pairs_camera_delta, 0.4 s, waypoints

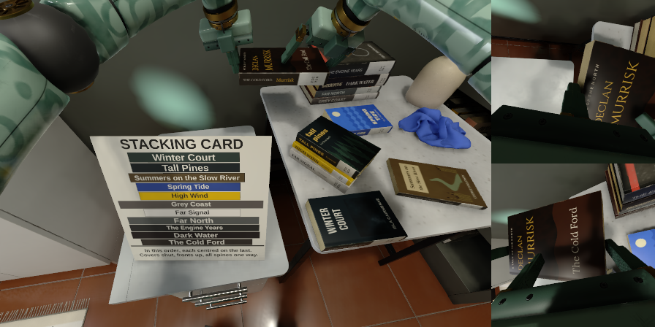R 154 -255 507, -32 17 93, 95 6 31, 110. L -25 -256 533, 18 41 90, 98 -9 -16, 0. Base. Head 9 52. Camera 1188, 0 -62 -78

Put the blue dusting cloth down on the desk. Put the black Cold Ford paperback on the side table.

R: position x=-24 y=+13 z=+3 rotation rx=+0.2 ry=-2.1 rz=+0.4 grip=-2 | L: position x=-3 y=+15 z=+1 rotation rx=+0.1 ry=+2.1 rz=-0.1 | base forward=+0 left=+0 turn_left=+0.0
